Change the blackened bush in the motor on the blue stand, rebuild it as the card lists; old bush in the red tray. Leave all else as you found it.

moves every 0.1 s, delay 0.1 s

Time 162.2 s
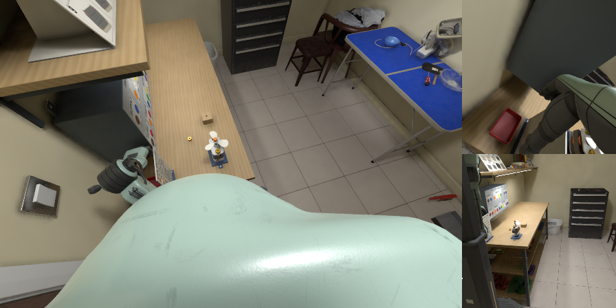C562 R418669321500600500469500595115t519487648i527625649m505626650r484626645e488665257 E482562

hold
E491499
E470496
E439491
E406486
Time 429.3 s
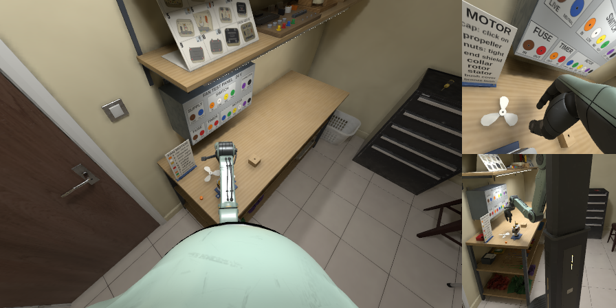C552 R486705399500600499484501599016t519531649i520582650m508551588r487548580e503661285 E505552

R469537503501495500500
R477540502501496501500
R484539500501497501500m500501500
R492531499
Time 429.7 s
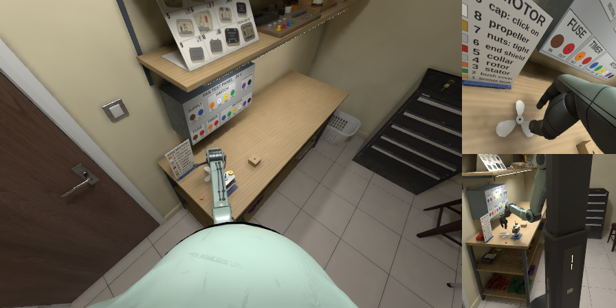C552 R475721400500600500478500598017t519531649i520582650m508552590r487548580e500661287 E505552

R497521498500499500500
R500511498
R500504499
hold
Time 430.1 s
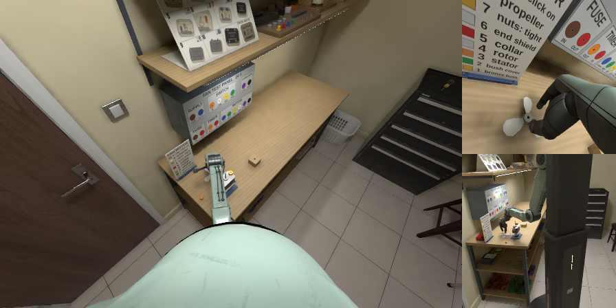C552 R474727399500600500477501597017t519531649i520582650m508552589r487548580e500660287 E505552

hold
R500506499
R500512499
R499516499
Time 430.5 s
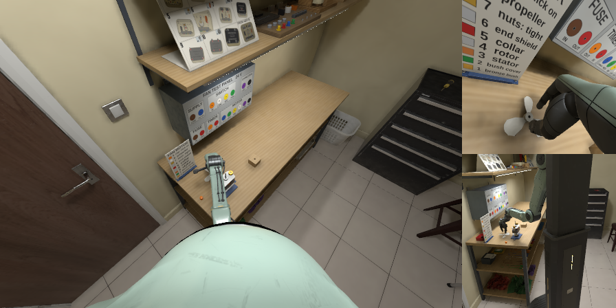C552 R474730399500600499477501597017t519531649i520582650m508552589r487548580e500660287 E505552

R499517500
R500513500
R500508500
hold
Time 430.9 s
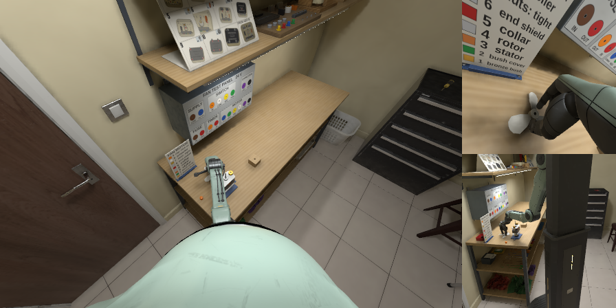C552 R474736399500600500477500597017t519531649i520581650m508552589r487548580e500660288 E505552

hold
Rt500502500i500499500
R500502499500499500500t500505500i500496500
Rt500505500
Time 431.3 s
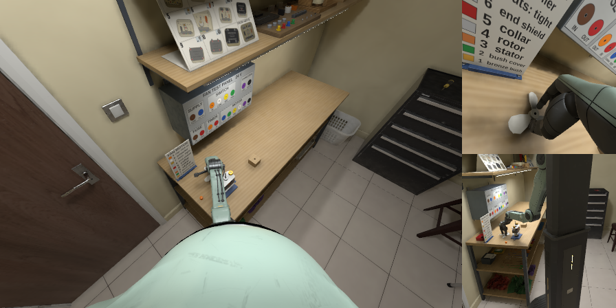C552 R474736399500600500477500597015t519533649i520581650m508553589r487548580e500660288 E505552

Rt500505500i500496500
Rt500504500i501495500
Rt500499500i501495500
R500502499t500499500i501494500
Ri501494500
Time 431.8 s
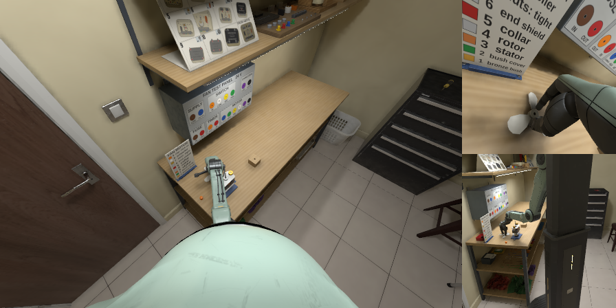C552 R474735399500600501477499597011t519535649i521577651m508553589r487548580e500660288 E505552

Ri501493500
Ri501492499
Ri501491499
Rt500503499i500497499
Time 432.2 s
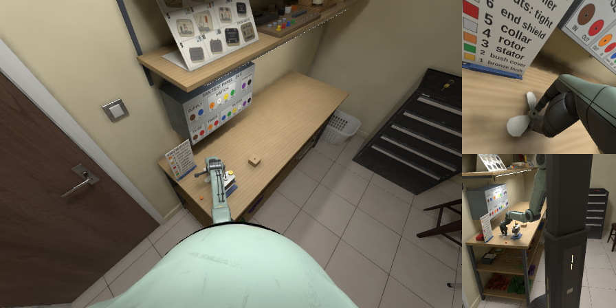C552 R474736399500600500477500597008t519534649i522570651m508553589r487548580e500660288 E505552

Rt501508498i501496498m500500499r500500499
Rt501512497i501493497m500500496r500500496
R500498501i501491497
R500489501m500500496r500500496
